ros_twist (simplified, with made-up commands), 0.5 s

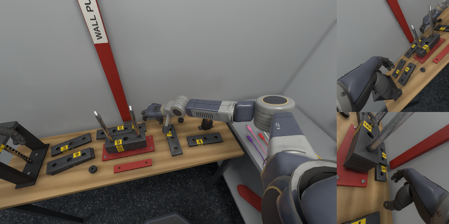R 595 -41 820, 29 3 -96, 47 87 17, 68, tips 15 5 124, 24 88 125, 7 88 125, -10 40 66, -21 39 59. L 372 370 1053, 0 -1 -100, -97 26 0, 67, tips 15 -5 124, 24 -88 126, 6 -88 125, -9 -40 66, -22 -39 60. Base. Head -12 48. Camera 110 -16 1415, 66 -15 -74, -22 -98 0

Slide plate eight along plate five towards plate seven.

right_twist: {linear: {x: -0.010, y: 0.168, z: 0.013}, angular: {x: 0.01, y: -0.17, z: 0.70}}
right_gripper: {position: 0.068}
right_thumb: {thumb_x: 0.000, thumb_y: 0.000, thumb_z: 0.000}
right_index: {index_x: 0.000, index_y: 0.000, index_z: 0.000}
right_middle: {middle_x: 0.000, middle_y: 0.000, middle_z: 0.000}
right_ring: {ring_x: 0.000, ring_y: 0.000, ring_z: 0.000}
right_little: {little_x: 0.000, little_y: 0.000, little_z: 0.000}
left_twist: {linear: {x: 0.000, y: 0.001, z: 0.000}, angular: {x: 0.00, y: 0.00, z: 0.00}}
left_gripper: {position: 0.068}
left_thumb: {thumb_x: 0.000, thumb_y: 0.000, thumb_z: 0.000}
left_index: {index_x: 0.000, index_y: 0.000, index_z: 0.000}
left_middle: {middle_x: 0.000, middle_y: 0.000, middle_z: 0.000}
left_ring: {ring_x: 0.000, ring_y: 0.000, ring_z: 0.000}
left_little: {little_x: 0.000, little_y: 0.000, little_z: 0.000}
cmd_vel: {linear: {x: 0.000, y: 0.000}, angular: {z: 0.000}}
head: {pan: 0.00, tilt: 0.00}
